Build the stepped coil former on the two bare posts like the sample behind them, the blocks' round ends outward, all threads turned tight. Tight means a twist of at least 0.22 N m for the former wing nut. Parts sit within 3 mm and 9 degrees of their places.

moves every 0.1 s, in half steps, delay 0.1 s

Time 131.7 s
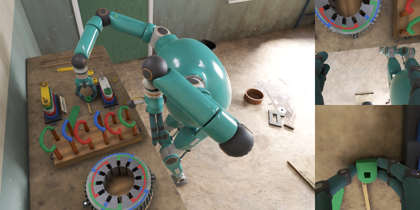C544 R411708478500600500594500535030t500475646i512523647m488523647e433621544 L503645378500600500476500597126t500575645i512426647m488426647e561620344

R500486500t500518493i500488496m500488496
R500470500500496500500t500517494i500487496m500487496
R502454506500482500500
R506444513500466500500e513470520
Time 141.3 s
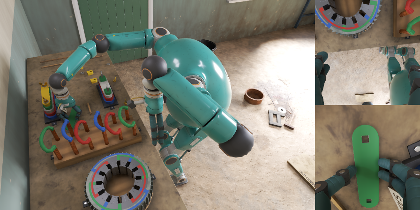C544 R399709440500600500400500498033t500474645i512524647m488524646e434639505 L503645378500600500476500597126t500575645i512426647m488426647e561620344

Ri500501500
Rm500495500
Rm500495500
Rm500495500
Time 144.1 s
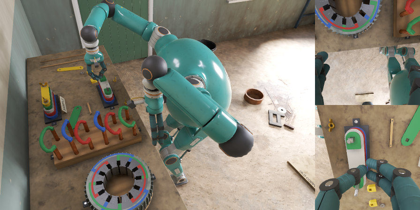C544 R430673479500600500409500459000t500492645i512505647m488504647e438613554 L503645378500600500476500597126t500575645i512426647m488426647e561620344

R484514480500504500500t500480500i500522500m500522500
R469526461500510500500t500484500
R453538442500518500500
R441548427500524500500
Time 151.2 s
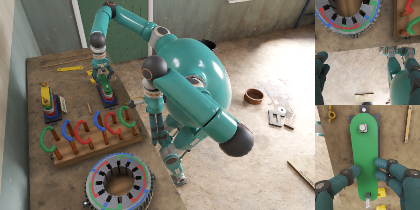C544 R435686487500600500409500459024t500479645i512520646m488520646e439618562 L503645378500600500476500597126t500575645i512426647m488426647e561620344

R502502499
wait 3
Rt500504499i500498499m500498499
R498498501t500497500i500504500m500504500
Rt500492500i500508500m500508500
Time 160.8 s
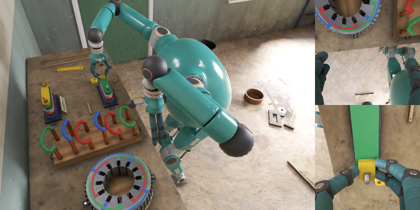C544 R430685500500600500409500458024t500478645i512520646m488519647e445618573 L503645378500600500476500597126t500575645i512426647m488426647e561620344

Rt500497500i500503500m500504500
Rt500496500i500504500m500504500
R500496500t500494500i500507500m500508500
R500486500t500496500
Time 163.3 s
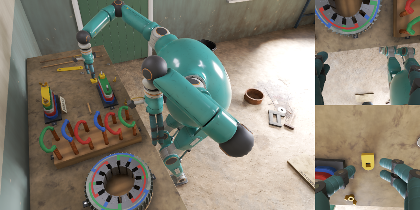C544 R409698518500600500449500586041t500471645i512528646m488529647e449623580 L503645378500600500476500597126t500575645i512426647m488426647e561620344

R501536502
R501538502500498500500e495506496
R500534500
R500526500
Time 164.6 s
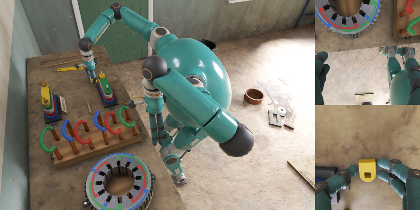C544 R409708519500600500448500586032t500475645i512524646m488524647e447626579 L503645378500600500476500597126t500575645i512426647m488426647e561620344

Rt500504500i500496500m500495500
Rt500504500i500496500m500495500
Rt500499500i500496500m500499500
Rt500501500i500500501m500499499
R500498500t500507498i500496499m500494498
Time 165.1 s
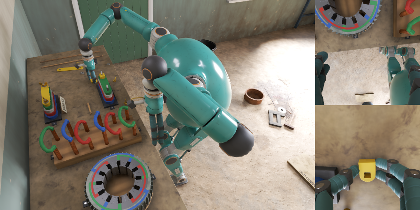C544 R409708519500600500448500586026t500477646i512520647m488520647e447626579 L503645378500600500476500597126t500575645i512426647m488426647e561620344

R500486500t500514495i500492497m500490496
R500470500500502500500t500517494i500488496m500487496
R504446495500510500500t500515494i500489496
R508428487500524500500t500515494i500489496m500487496
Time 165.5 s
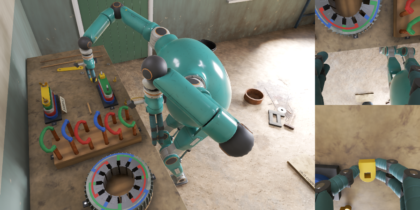C544 R409704519500600500450500586023t500480645i512520646m488519646e448624580 L503645378500600500476500597126t500575645i512426647m488426647e561620344

R516412477500550500500
R520408469500574500500e505460487
R524414464500584500500
R526426460499588498500
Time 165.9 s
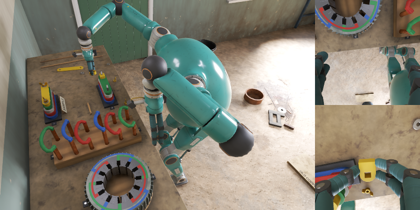C544 R412685513499600500489500599023t500480645i512520646m488519646e449616578 L503645378500600500476500597126t500575645i512426647m488426647e561620344

R531440453499588498500
R535456445502588499500e490468463
R541472436502588499500e486468454
R545484428499588498500e484470448
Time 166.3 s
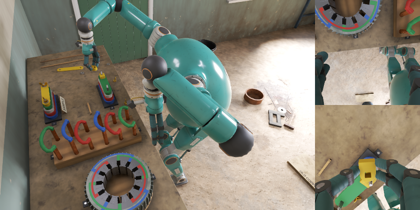C544 R419673502499600500551500586023t500480645i512520646m488519646e448610570 L503645378500600500476500597126t500575645i512426647m488426647e561620344

R546494425499580498500e483472444
R544500429500568500500
R533506449500544500500
R520508472499524498500
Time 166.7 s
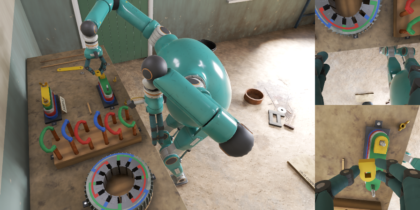C544 R429672487499600500588500548023t500480645i512520646m488519646e444605559 L503645378500600500476500597126t500575645i512426647m488426647e561620344

R508506490499510498500
R501502497
hold
hold
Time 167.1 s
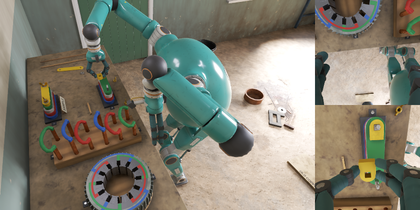C544 R430673485500600500591500541023t500480645i512520646m488519646e444605558 L503645378500600500476500597126t500575645i512426647m488426647e561620344

R509500492
R521500481500502500500
R535502466
R544504458501502502500
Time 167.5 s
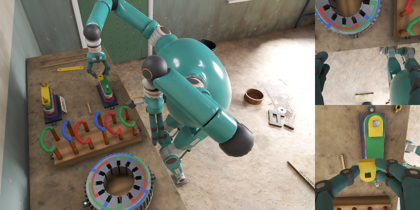C544 R433673482500600500591500541023t500480645i512520646m488519646e443604554 L503645378500600500476500597126t500575645i512426647m488426647e561620344

R540502463
R528502474500502500500
R514512488
R503524498e498502494
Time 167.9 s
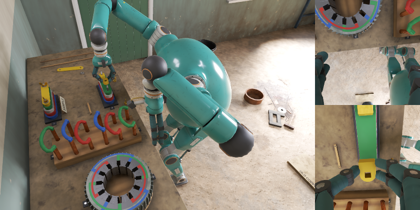C544 R441674475500600500592500540023t500480645i512520646m488519646e442602548 L503645377500600500476500597126t500575645i512426647m488426647e561620344

R500530500
R499526498
R500520500
R500516500
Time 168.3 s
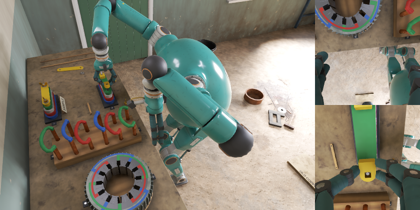C544 R441680474500600500592500540023t500480645i512520646m488519646e441604547 L503645378500600500476500597126t500575645i512426647m488426647e561620344

R500510500
hold
hold
hold
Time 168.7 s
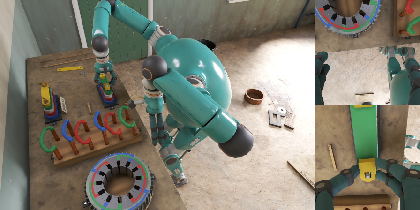C544 R441682475500600500592500540023t500480645i512520646m488519646e441604547 L503645378500600500476500597126t500575645i512426647m488426647e561620344

R500506500
R500512500
R500516500
R500516500
R500512500
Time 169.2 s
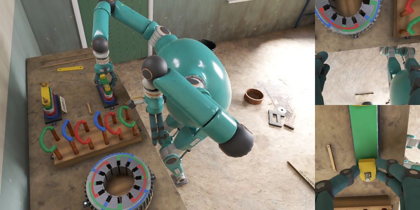C544 R441684474500600500592500540023t500480645i512520646m488519646e440606547 L503645378500600500476500597126t500575645i512426647m488426647e561620344

hold
hold
Rt500511497i500492498m500491498
Rt500499502i500507503m500506503
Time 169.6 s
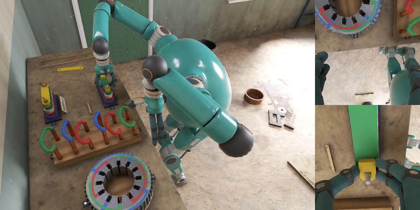C544 R441685474500600500592500540023t500480645i512519646m488519646e440606547 L503645378500600500476500597126t500575645i512426647m488426647e561620344

Rt500472507i500531506m500524505
R500502500t500459504i500545503m500541503
Rt500455499i500543498m500546498
Rt500470495i500528495
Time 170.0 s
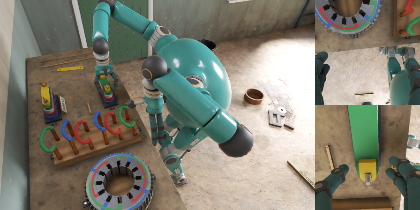C544 R441685474500600500592500540098t500443651i512559651m488556651e440606547 L503645378500600500476500597126t500575645i512426647m488426647e561620344

Rt500484496i500515496m500518496
Rt500491497
Rt500494498m500503499
R500494500t500506499i500492499m500493499
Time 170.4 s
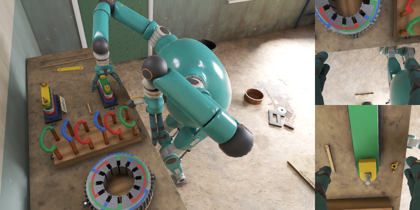C544 R441685474500600500592500540126t500425646i512574647m488573647e440606547 L503645378500600500476500597126t500575645i512426647m488426647e561620344

R500482500t500512499i500488499m500489499
R497464502i500490499m500490499
R495446506t500509499i500490499m500490499
R482442520500506500500t500507500i500488500m500489500
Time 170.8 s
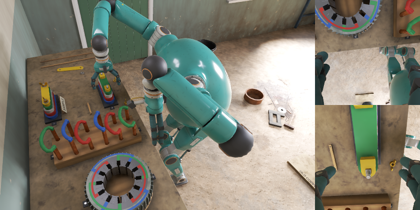C544 R440678475500600500592500540106t500438645i512560647m488560647e441604548 L503645378500600500476500597126t500575645i512426647m488426647e561620344

R459454540500516500500t500506500i500488500m500488500
R438468559500526500500t500506500i500487500m500488500e518498555
R426474572500536500500t500507500i500488495m500488496e521502559
R417484581500546500500t500507500i500488491m500488492e521508559
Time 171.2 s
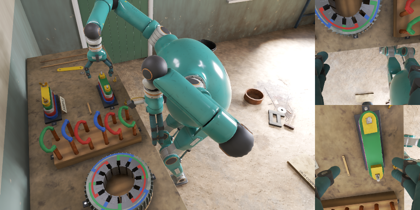C544 R428670487500600500597500522082t500446646i512545645m488546646e445603559 L503645378500600500476500597126t500575645i512426647m488426647e561620344

R414500583500554500500t500508500i500487485m500487485e516516552
R417518581500558500500t500509497i500495493m500490488e511520541
R416532579500562500500t500510493i500496493m500497493
R418542578500564500500t500509490i500498497m500498497
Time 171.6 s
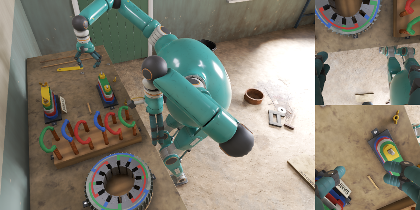C544 R410673504500600500598500480059t500457643i512533634m488532632e448607569 L503645378500600500476500597126t500575645i512426647m488426647e561620344

R419544577500566500500t500511487
R419544577501566502500t500512494i500497499m500496498
R419544577501564502500t500499501i500500499m500499500
R419544577500562500500t500499498
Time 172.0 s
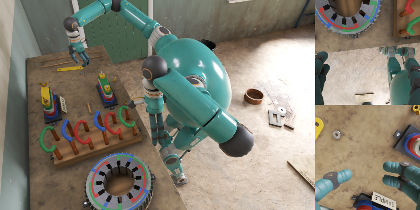C544 R393682522500600500577500436045t500469633i512530631m488530630e447613573 L503645378500600500476500597126t500575645i512426647m488426647e561620344

R421544576500560500500t500502498i500497499m500498500e484522491
R421544576501556502500t500510496i500492497m500492497e478522481
R419544577501554502500t500501498i500501501m500501500
R423542572500546500500i500503501
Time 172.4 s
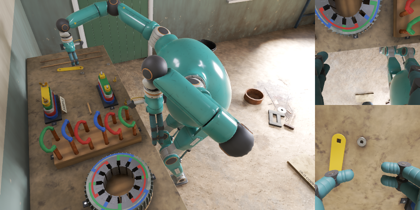C544 R376692539500600500543500410037t500472630i512526629m488526629e443619569 L503645378500600500476500597126t500575645i512426647m488426647e561620344

R430536564500534500500
R446530552501524502500
R463520535501516502500
R481508518
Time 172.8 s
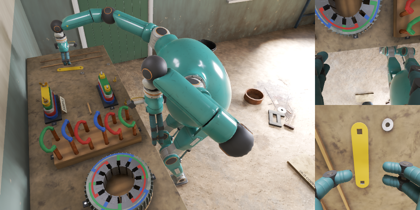C544 R364698550501600500524500403045t500468630i512531630m488530630e437628562 L503645378500600500476500597126t500575645i512426647m488426647e561620344

R493502507
R498500501
hold
hold
R501510502
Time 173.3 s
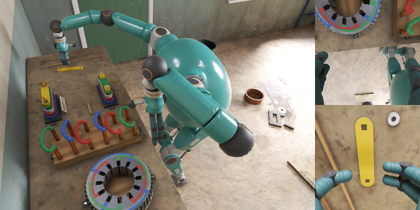C544 R363699551500600500523500403045t500468630i512531630m488531630e436629561 L503645378500600500476500597126t500575645i512426647m488426647e561620344

R502522503
R502536506
R502546506
R502546503
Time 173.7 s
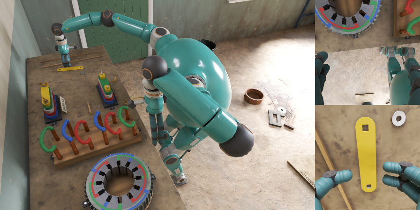C544 R364706552501600500523500403045t500468630i512531630m488531630e436632562 L503645378500600500476500597126t500575645i512426647m488426647e561620344

R501540502
R500530500
R500522500
R500512500
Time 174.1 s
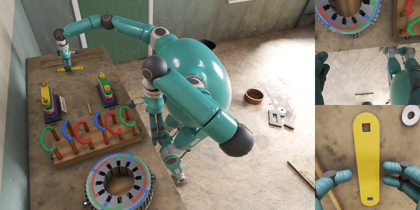C544 R364713552500600500523500403045t500468630i512531630m488531630e436635562 L503645378500600500476500597126t500575645i512426647m488426647e561620344

hold
R500500500
hold
Rt500502500i500496500m500496500
R500502500t500507500i500495500m500495500
R500504500m500495500
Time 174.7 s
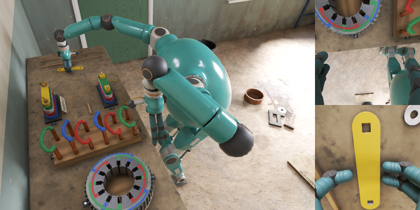C544 R364714552500600500523500403041t500470630i512528630m488528630e436635562 L503645378500600500476500597126t500575645i512426647m488426647e561620344

Ri500495500m500495500
Ri500495500m500495500
Rt500502500i500495500m500495500
Rt500497500i500498500m500498500
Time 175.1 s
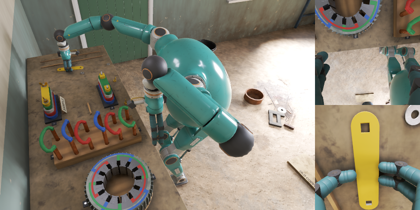C544 R364714552500600501523500403032t500474630i512523631m488523631e436635562 L503645378500600500476500597126t500575645i512426647m488426647e561620344

Rt500500499
Rt500502499i500499499m500499499
hold
Rt500504499i500497499m500497499
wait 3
R498500501
R500492500
R502480499
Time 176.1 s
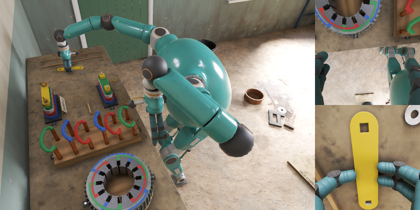C544 R364713552500600500524500403030t500475629i512522630m488522630e436635562 L503645378500600500476500597126t500575645i512426647m488426647e561620344

R503466498
R507460493500498500500t500504499i500497499m500497499
R523458477498490501500
R539458461500478500500t500505498i500496499m500496499
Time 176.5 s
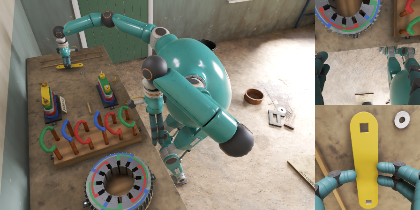C544 R366705550500600500526500404030t500475629i512522630m488522630e438630565 L503645378500600500476500597126t500575645i512426647m488426647e561620344

R557452445500464500500e526446528
R566450431500452500500
R575448425500442500500
R575448425500434500500
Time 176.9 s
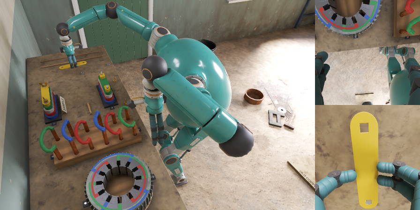C544 R380695536500600500557500418030t500475629i512522630m488522630e444619571 L503645378500600500476500597126t500575645i512426647m488426647e561620344

R575448425500428500500
R575450425500426500500
R574448423500424500500
R574448423501424497500e505470487
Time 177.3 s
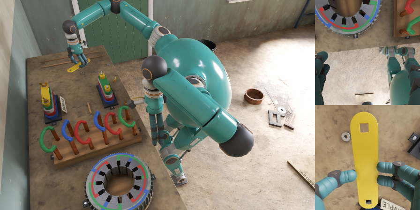C544 R396683519499600500592501460030t500475629i512522630m488522630e447614573 L503645378500600500476500597126t500575645i512426647m488426647e561620344

R575454425501426497500
R577460421500428500500
R579476420500434500500
R579492420499442498500
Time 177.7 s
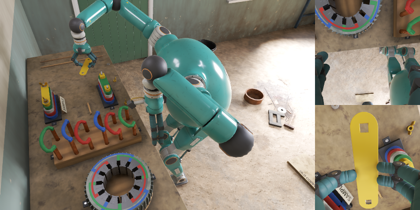C544 R412675502499600500599501512030t500475629i512522630m488522630e447608568 L503645378500600500476500597126t500575645i512426647m488426647e561620344

R570506426499454498500
R561512437500464500500e486488459
R543512456500478500500
R525508473499488498500
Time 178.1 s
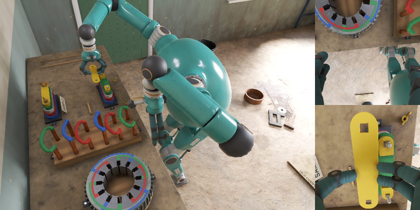C544 R425677488499600500592501539030t500475629i512522630m488522630e444606560 L503645377500600500476500597126t500575645i512426647m488426647e561620344

R511504488
hold
R500500500500500500500
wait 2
R508500502
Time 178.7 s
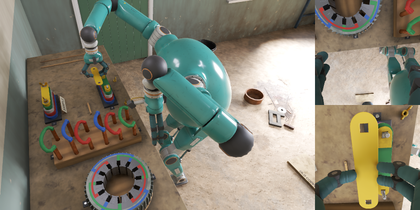C544 R426677487500600500591500541030t500475629i512522630m488522630e443606559 L503645378500600500476500597126t500575645i512426647m488426647e561620344

R518502502
R530504501
R538504503502500499500
R534504504
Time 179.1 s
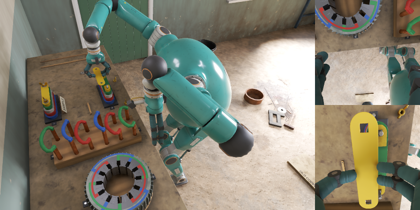C544 R431678487500600500591500541030t500475629i512522630m488522630e444606560 L503645378500600500476500597126t500575645i512426647m488426647e561620344

R523504501
R511512502
R503520501
R500526500
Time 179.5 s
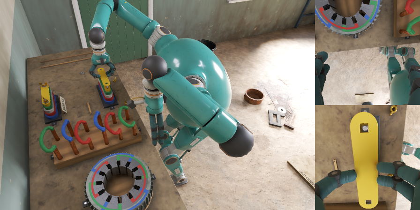C544 R436680488500600500591500541030t500475629i512522630m488522630e444607560 L503645378500600500476500597126t500575645i512426647m488426647e561620344

R500526500
R500522500e498502497
R500516500
hold
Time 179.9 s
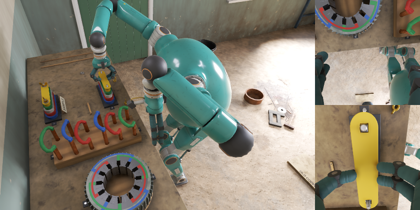C544 R436685488501600501591499541030t500475629i512522630m488522630e443608559 L503645378500600500476500597126t500575645i512426647m488426647e561620344

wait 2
Rt500503499i500498499m500497499
Rt500499500i500499500m500499500
R500498500t500498500i500502500m500502500
Rt500497500i500503500m500503500
Rt500494500i500508500m500508500
R500498500i500507500m500507500
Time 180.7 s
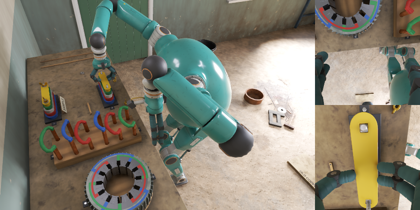C544 R436685487500600501591499541034t500473629i512523630m488523630e443608559 L503645378500600500476500597126t500575645i512426647m488426647e561620344

R500488500t500497500
R498474501
R499456506
R499448513
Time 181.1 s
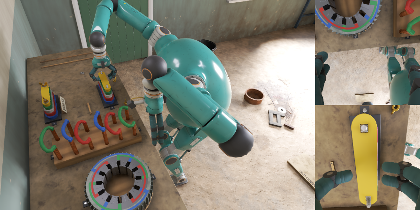C544 R435681488500600500591499541044t500469629i512529630m488529631e444606561 L503645378500600500476500597126t500575645i512426647m488426647e561620344

R496458537500506500500
R491476564500512500500
R485494592500522500500e543512582
R481506607500530500500e552522590
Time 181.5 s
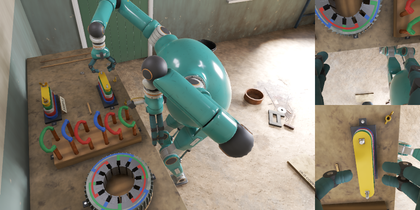C544 R434674498500600500594500535044t500469629i512530630m488530631e451606573 L503645377500600500476500597126t500575645i512426647m488426647e561620344

R483520611500536500500e555532588
R482534609500540500500
R482542609500542500500
R482548609502544499500
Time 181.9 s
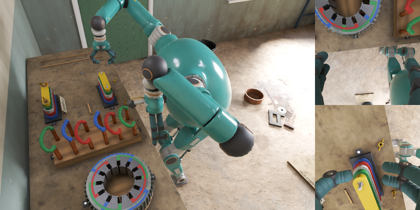C544 R430679522500600499600500508044t500469629i512530630m488530631e464615592 L503645378500600500476500597126t500575645i512426647m488426647e561620344

R481548607502544499500
R481546607501544502500
R483546606501542502500
R483546606500538500500
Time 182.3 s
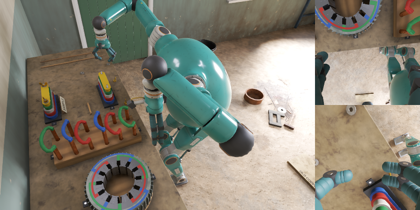C544 R426689545500600500597500475044t500469629i512530630m488530631e477622602 L503645378500600500476500597126t500575645i512426647m488426647e561620344

R484540593500530500500
R486534579501522502500
R489524556501514502500
R493516536e512510507
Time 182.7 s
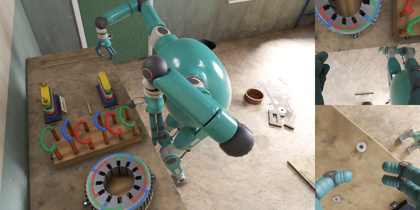C544 R423697565500600500590500456044t500469629i512530630m488530631e485625606 L503645378500600500476500597126t500575645i512426647m488426647e561620344

R497506517500502500500
hold
hold
hold
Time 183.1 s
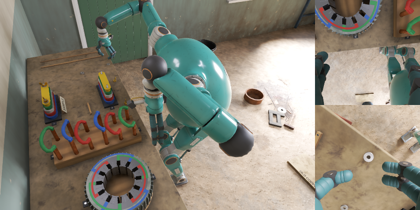C544 R423699568500600500589500454044t500469629i512530630m488530631e486626607 L503645378500600500476500597126t500575645i512426647m488426647e561620344

hold
R500510500t500506500i500496500m500496500
R501522502i500495500m500495500
R502538503i500495500m500495500
R503548505t500502499i500499499m500499499
